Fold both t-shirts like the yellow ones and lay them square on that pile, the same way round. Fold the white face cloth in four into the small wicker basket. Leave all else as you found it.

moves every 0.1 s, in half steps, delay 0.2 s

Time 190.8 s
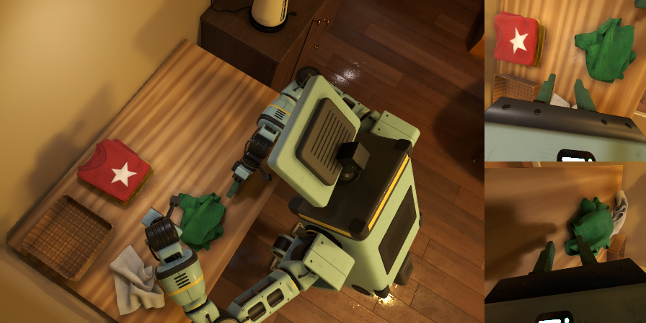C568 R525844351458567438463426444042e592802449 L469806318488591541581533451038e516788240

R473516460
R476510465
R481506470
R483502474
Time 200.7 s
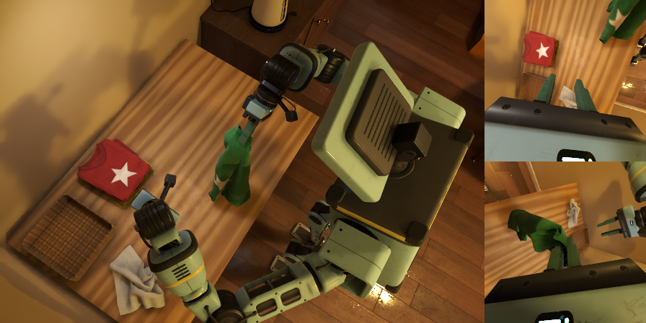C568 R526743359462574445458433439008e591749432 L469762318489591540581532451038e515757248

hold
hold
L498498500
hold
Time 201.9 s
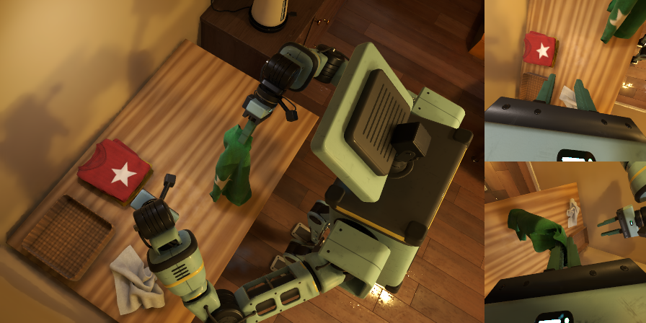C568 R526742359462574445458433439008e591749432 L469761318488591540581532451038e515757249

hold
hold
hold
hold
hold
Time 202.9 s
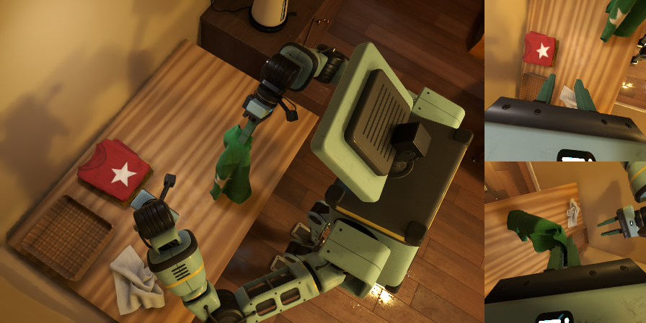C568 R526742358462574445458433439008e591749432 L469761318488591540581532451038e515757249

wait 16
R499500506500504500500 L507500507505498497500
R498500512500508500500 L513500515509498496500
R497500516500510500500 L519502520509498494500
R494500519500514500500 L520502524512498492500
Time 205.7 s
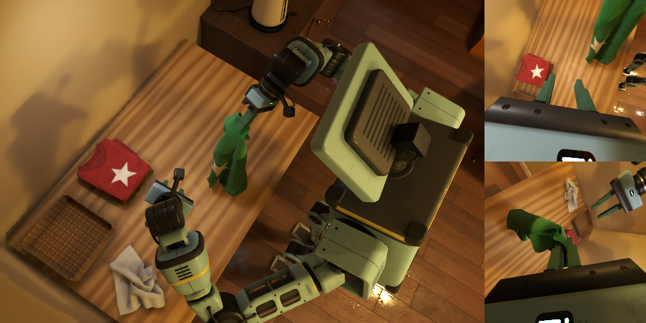C568 R524742369450574456444433451008e595748437 L480762331499580560587530461038e516762247

R493498535502526500500 L536500546523496486500
R493498535500526500500 L538498546523498486500
R493500537500526500500 L538500546523498486500
R492500539500526500500 L540500548525496486503
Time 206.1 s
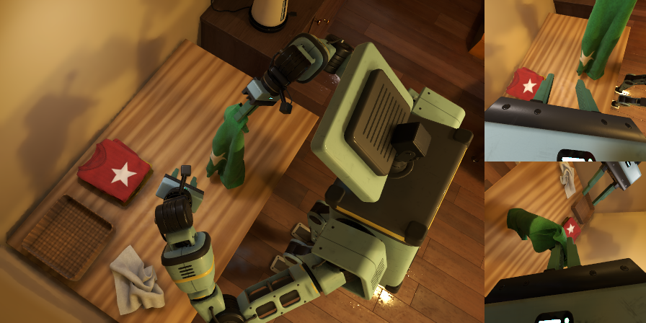C568 R522742376442574466436433462008e597747440 L488762341505569572591527468043e518767246

R492498539500526500500 L540500548525496486500
R494498540502528500500 L538498546525496484500
R494500540502528500500 L536498546525496484496e508524502
R493500537500526500500 L536498546525498486500e507524503
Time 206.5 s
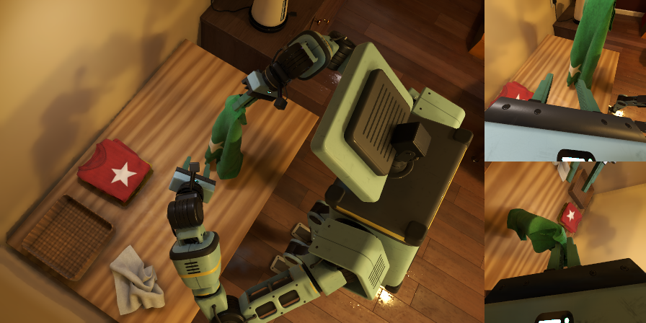C568 R521742385437574477430433476008e599746443 L497762351509555583594522475046e519773246

R493500537500526500500 L536498544523498488500
R495500538500526500500 L535498541523496486500
R495498536500524500500 L533498539521496486500
R496498532500522500500 L533498539521498488500
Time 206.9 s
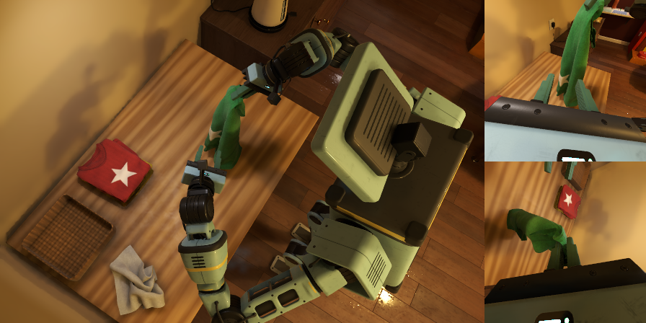C568 R520742393434574491426433490008e601744444 L505761360513538592597516480042e521778247

R496500532502522500500 L530498536520498490500
R496500530502520500500 L528498534518498489505
R497498528500518500500 L527498532516496489500
R497500524500518500500 L525498529516498491500
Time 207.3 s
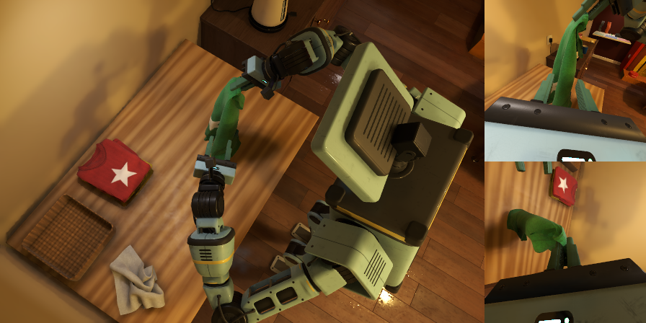C568 R519742400433574503426433503008e602743445 L512761369513522596598509484042e522785250

R498500522500516500500 L522498525516498493500
R498500520500514500500 L518500522514498492505
R499498518500512500500 L517500519511498494505
R499500514500510500500 L513500515509498496497
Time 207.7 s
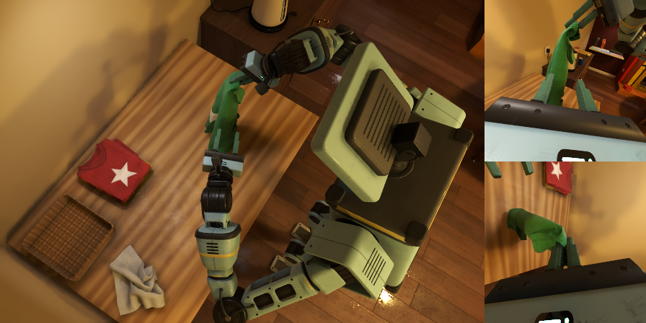C568 R518742406434574511427433512008e602742445 L518761375513510599599503487042e524791254

R498500508 L509498508
R500500502502502500495
hold
L500500500
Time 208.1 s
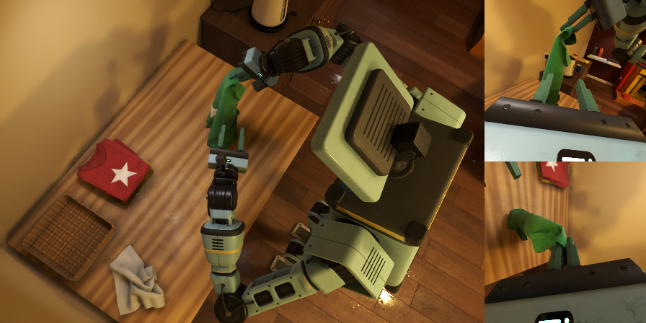C568 R518742409435575516428433518008e602741445 L521761378512503599599500488044e525795256

hold
hold
hold
hold
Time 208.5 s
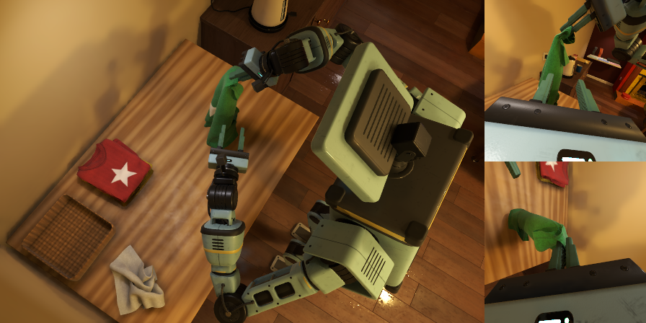C568 R518742409435574517428433517005e602741445 L521761378512503599599501488044e525795256

L498500502
hold
hold
hold
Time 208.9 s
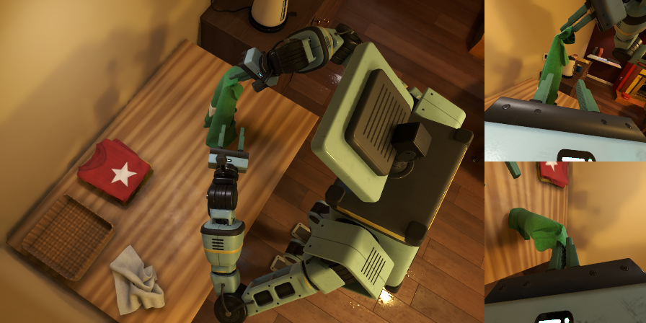C568 R518742409435574516428433517005e602741445 L520761378512503599599501488044e525795256

hold
hold
hold
hold
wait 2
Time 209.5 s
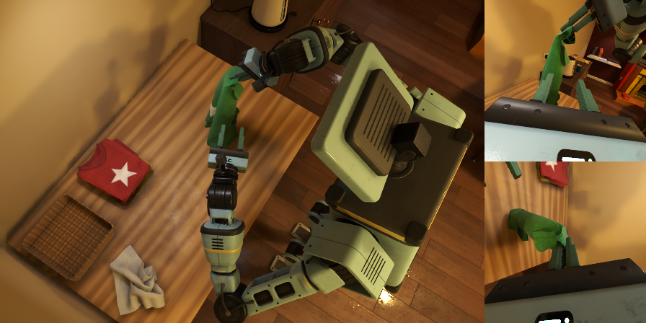C568 R518742409435574516428433517005e602741445 L520761378512503599599501488044e525795257

hold
hold
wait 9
L496498520500506500503
L495494538500512500495
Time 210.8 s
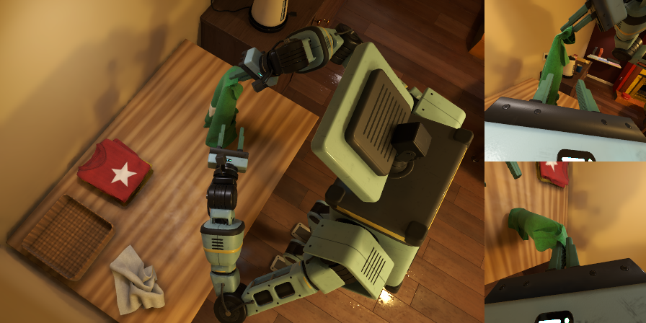C568 R518742409435574516428433517005e602741445 L520761378512503599599501488044e525795257

R500500502498500500500 L495492546500514500500
L498494544500514500495
L500494541500514500500
L501496539500514500497
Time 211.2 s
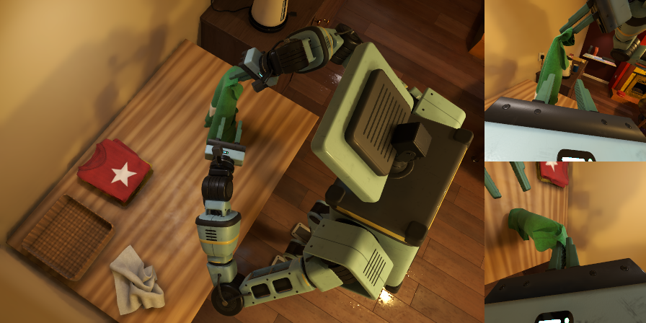C568 R518742409435575516428433518005e602741445 L519760385519503598598501481039e523795265

L503496535500514500500
L506498534500512500500
L506500534498508500500
L506500532
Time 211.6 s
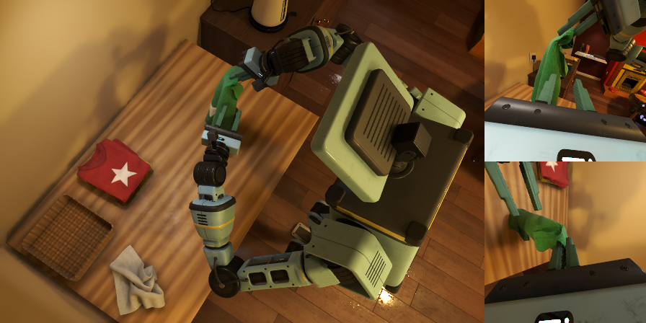C568 R518742409435575516428433518005e602741445 L520758393529503596596501471034e521796277

L508500530500500500500
L508500530
L508498530
L509500528
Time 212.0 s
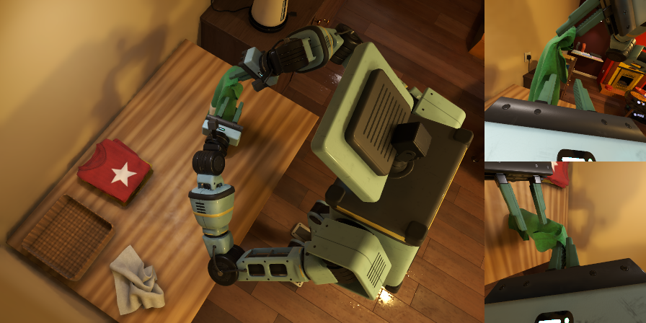C568 R518742409435575516428433518005e602741445 L521759400533503594594500467034e521796284

L511500527e497492518
L512500523
L510500514
L503500505
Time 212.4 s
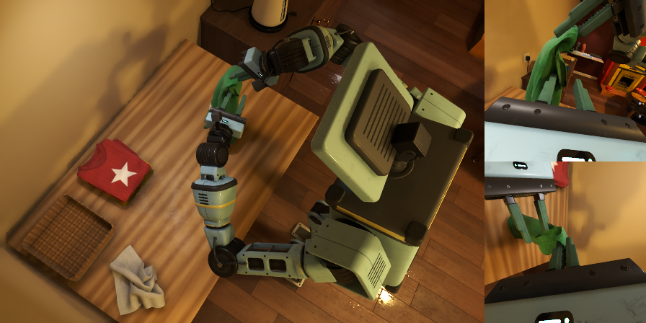C568 R518742409435575516428433518005e602741445 L524758407533503594595500467034e521795289

hold
hold
hold
hold
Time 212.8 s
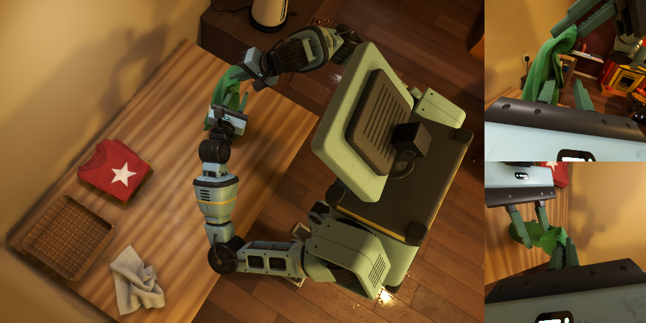C568 R518742409435575516428433518005e602741445 L525758408533503595595500467034e520794291

hold
hold
hold
hold
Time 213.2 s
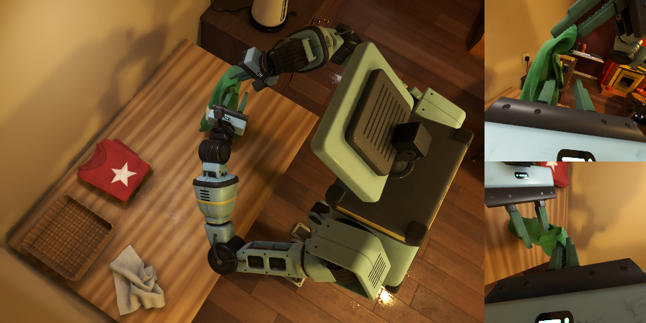C568 R518742409435575516428433518005e602741445 L525758408532503595595500467034e520794291

hold
hold
hold
hold
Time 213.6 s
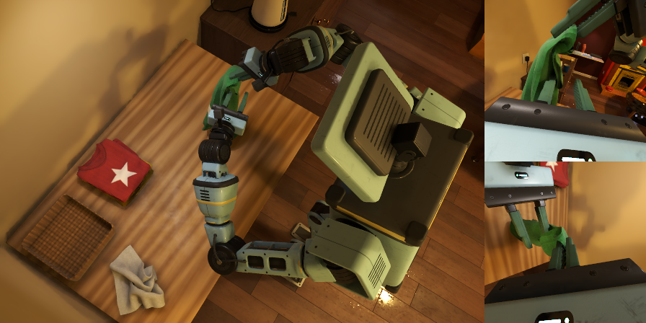C568 R518742409435575516428433518005e602741445 L525758408532503595595500467034e520794291

hold
hold
hold
hold
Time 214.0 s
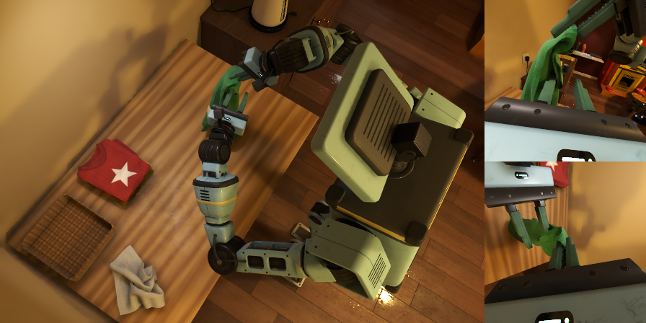C568 R518742409435575516428433518005e602741445 L525758408532503595595500467034e520794291

hold
hold
hold
hold
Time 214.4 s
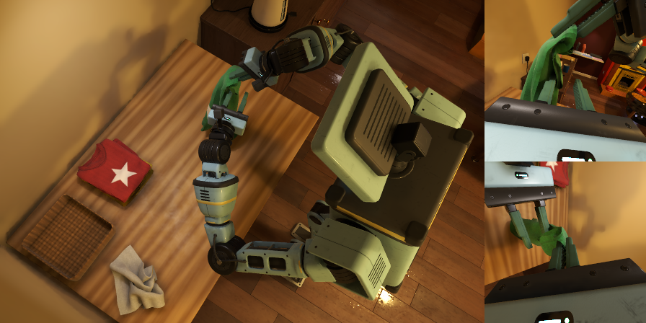C568 R518742409435575516428433518005e602741445 L525758408532503595595500467034e520794291

hold
hold
hold
hold
